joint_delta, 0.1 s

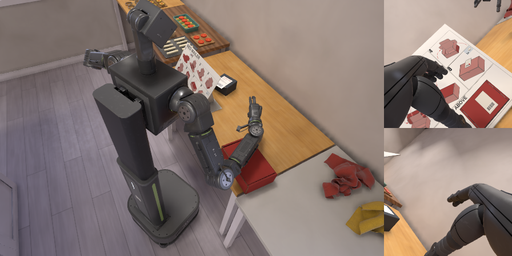R joints -15 34 8 109 122 -30 -85, 487 -253 1020, 68 47 -56, 46 32 83, 81, tips 13 -10 103, 20 89 104, 5 90 105, -8 34 55, -18 33 50. L joints -11 72 -31 134 -8 -15 59, 383 171 980, 38 -32 -87, -67 55 -50, 81, tips 13 11 103, 17 -89 104, 4 -90 105, -10 -91 102, -24 -88 86. Torso joints 829. Base. Camera -379 -591 1884, 49 42 -77, 66 -75 1

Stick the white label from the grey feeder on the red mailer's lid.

R498499502500502498499500t500500500i500500500m500500500r500500500l500500500 L498499501502497497499500t500500500i500500500m500500500r500500500l500500500 B517542534
